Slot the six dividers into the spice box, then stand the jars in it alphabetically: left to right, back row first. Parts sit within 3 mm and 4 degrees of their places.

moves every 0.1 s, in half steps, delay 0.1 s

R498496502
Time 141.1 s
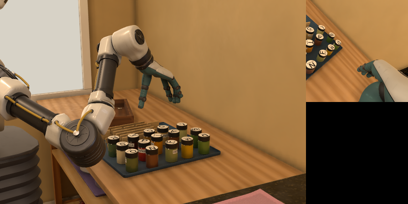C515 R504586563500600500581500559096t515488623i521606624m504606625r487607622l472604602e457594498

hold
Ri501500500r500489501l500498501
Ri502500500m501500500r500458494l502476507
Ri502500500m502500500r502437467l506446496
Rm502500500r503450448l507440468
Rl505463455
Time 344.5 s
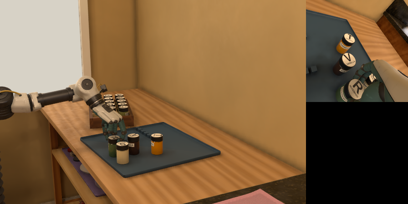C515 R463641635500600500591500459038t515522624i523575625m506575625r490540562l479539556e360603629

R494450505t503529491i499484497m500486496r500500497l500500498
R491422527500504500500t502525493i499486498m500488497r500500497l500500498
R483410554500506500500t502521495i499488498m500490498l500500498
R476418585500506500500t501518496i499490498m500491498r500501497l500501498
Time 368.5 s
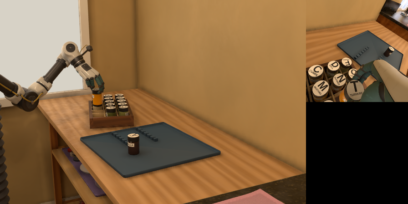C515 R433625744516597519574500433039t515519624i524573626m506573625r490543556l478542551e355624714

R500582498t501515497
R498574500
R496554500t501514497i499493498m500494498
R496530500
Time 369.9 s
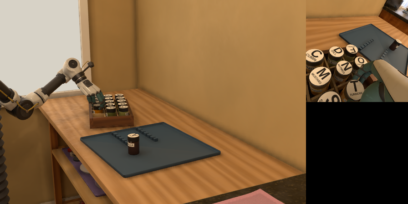C515 R433640744516597518575500434042t516518624i524575625m506575625r490543556l478542551e351631709

R500474498t499491500i499510500m500509500r500498504l500498504
R503454494t499493500i499508500m500507500r500499504l500499503
R517450472500504500500t499497500i500504500r500498507l501498506
R533460449500508500500l501500503
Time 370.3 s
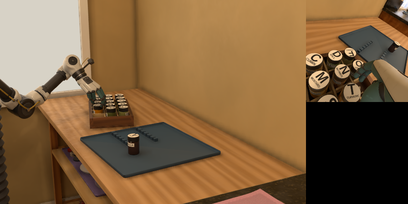C515 R436632740516597517574500432058t515510624i524584625m506583625r490541562l478540556e354629709

R553476421500510500500r500500503l500500503
R565488405502512498500r500500502l500500502
R570496395500512498500r500500502
R566496393500512500500
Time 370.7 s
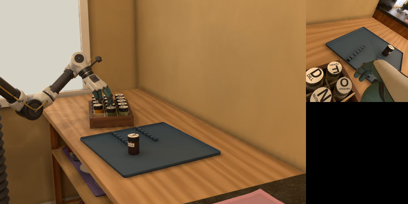C515 R448631724518597517569500427058t515510624i524584625m506583625r490541565l478540558e367630697

R564496391500512500500r500500501l501500501
R562494390500512498500
R557496386500512498500
R553496386500512498500
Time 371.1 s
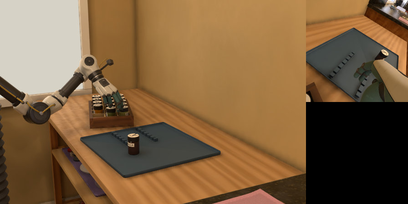C515 R462631699519597516562500421058t515510624i524584625m506583625r490541566l479540559e379629678

R549496383500514500500l500499501
R545494383500514500500
R541494380500512498500
R537496380500512498500
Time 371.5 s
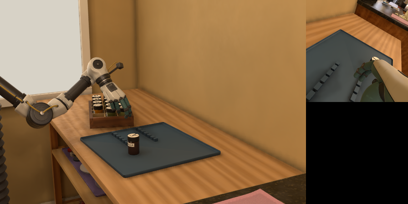C515 R471631678521597514555500417058t515510624i524584625m506583625r490541566l479539560e386624656

R533496378500512498500
R531496379500512498500
R527496381500512498500
R524498389500512500500
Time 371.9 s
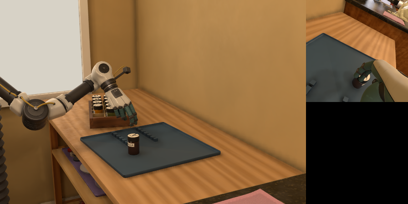C515 R478631653523597513548500412058t515510624i524584625m506583625r490541566l479539560e388614631

R518508414500510500500
R511516443
R503514472500504498500
hold
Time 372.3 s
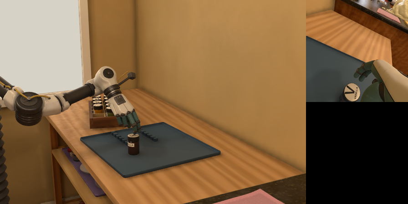C515 R481634640523597512544500410058t515510624i524584625m506583625r490541566l479539560e387606620

hold
hold
hold
R496518502t500507500i500494500m500494500
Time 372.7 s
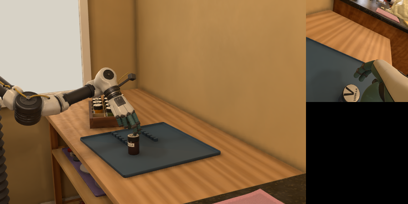C515 R481634640524596511543500410057t515511624i524583625m506583625r490541566l479539560e387606620

R496540502t500504500i500498500m500499500
R496542502t501515498i499493499m500494499r500500499l500501498
R498520500500500500500t500504500i500495500m500495500r500500501l500501500
R498504500t500503500i500495500r500500501
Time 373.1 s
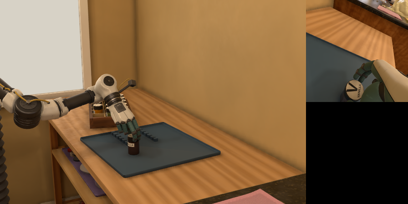C515 R481641640524596511543500410042t516521623i524577625m506578625r490540565l479539559e386610622

Rt500502500i500498500m500499500
Rt501518497i499493499m500494499r500500498l500500498
Rt502530491i498487497m500488496r500500497
Rt503533489i498484497m500486496r500500497l501500497
